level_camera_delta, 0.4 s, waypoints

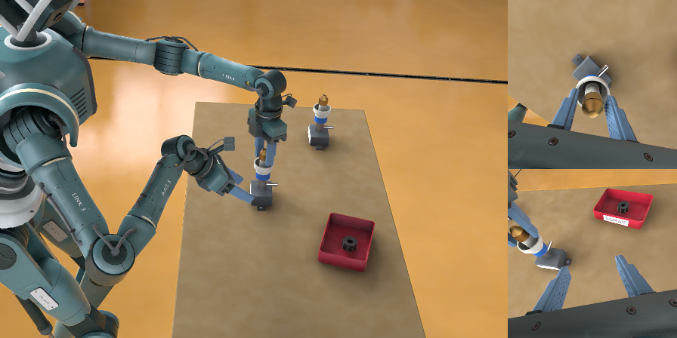R 40 1028 1380, 71 65 27, 36 0 -93, 65. L 95 1043 1542, 0 100 -1, 53 -1 -85, 38. Base. Camera 1997, 4 57 82, 100 -6 0

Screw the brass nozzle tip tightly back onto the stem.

R500500500 L500499501500395501500 B500500500
